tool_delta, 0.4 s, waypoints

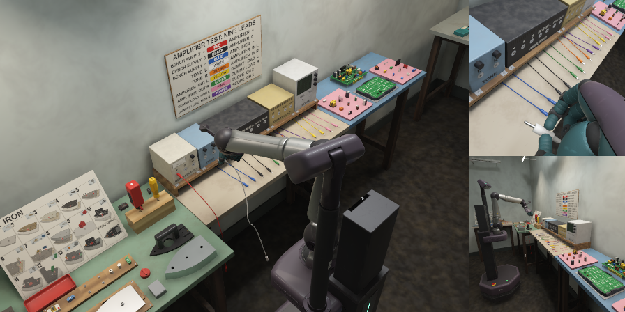R -106 1072 1214, -34 94 7, 52 13 84, 0, tips 18 35 107, 19 55 108, 7 45 63, -10 43 56, -22 42 51. Base. Camera 2113, -4 65 76, 100 6 0

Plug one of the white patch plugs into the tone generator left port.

R521546594485509521501t500502499i500497498m500500501r500499501l501499500 B499501500
